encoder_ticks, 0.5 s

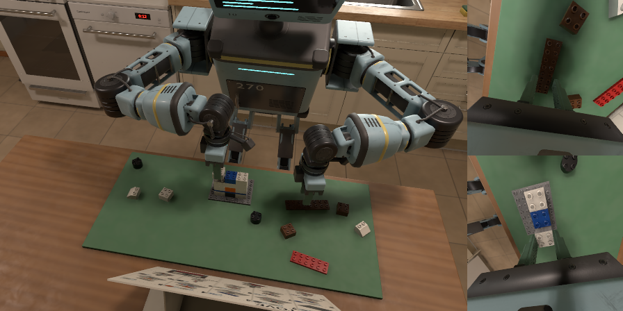R joints 119 29 -81 110 91 -98 -10, 456 -90 114, 0 0 -100, 100 2 0, 31. L joints 120 41 -92 115 -92 88 -6, 457 163 58, 0 0 -100, 98 18 0, 31. Torso joints 352. Base. Camera 1080 52 843, -68 -11 -72, -17 99 1
3402,2376,1128,3300,3085,931,1934,31,3412,2519,1003,3359,1005,3049,1983,31,352,0,0,2048

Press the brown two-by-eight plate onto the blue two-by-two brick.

3401,2371,1126,3297,3083,930,1937,16,3405,2540,999,3365,995,3045,1972,31,352,0,0,2048
